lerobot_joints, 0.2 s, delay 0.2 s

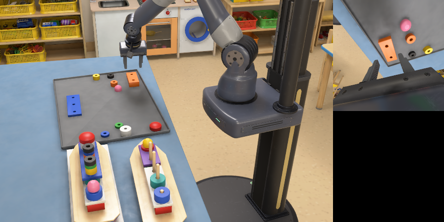R joints 46 41 91 -27 38 -107, 359 -394 104, -5 -34 -94, 99 -15 0, 54. Torso joints 517. Base. Camera 794 1232 865, -29 -81 -51, -94 34 0
{"j1.pos": 45.7, "j2.pos": 41.5, "j3.pos": 91.5, "j4.pos": -26.6, "j5.pos": 37.7, "j6.pos": -107.0, "grip.pos": 50, "t1.pos": 517.4, "forward.pos": 0.0, "left.pos": 0.0, "turn_left.pos": 0.0}

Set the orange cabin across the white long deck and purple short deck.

{"j1.pos": 49.1, "j2.pos": 47.1, "j3.pos": 87.7, "j4.pos": -26.9, "j5.pos": 34.4, "j6.pos": -110.0, "grip.pos": 50, "t1.pos": 517.5, "forward.pos": -0.1, "left.pos": 0.1, "turn_left.pos": 0.0}
